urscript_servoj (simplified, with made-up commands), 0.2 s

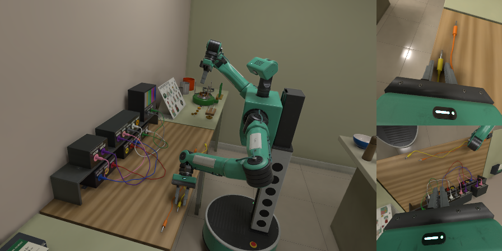R joints 124 14 -72 98 -62 88 -84, 409 92 453, 15 34 -93, 0 94 35, 5. L joints 99 95 -122 124 -139 100 129, 353 629 16, -6 70 -71, 100 8 0, 27. Torso joints 598. Base. Camera 160 1436 785, 21 -89 -42, -96 -26 8
right: servoj([2.1658, 0.2505, -1.2612, 1.7125, -1.0850, 1.5406, -1.4738])
right: rq_move(243)
left: servoj([1.7308, 1.6537, -2.1256, 2.1705, -2.4259, 1.7534, 2.2550])
left: rq_move(191)
set_torso([0.598])
set_base([0.000, 0.000, 0.0000])

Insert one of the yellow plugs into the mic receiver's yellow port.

right: servoj([2.1656, 0.2500, -1.2614, 1.7115, -1.0851, 1.5408, -1.4742])
right: rq_move(237)
left: servoj([1.7307, 1.6529, -2.1256, 2.1691, -2.4243, 1.7528, 2.2542])
left: rq_move(254)
set_base([0.000, 0.000, -0.0002])
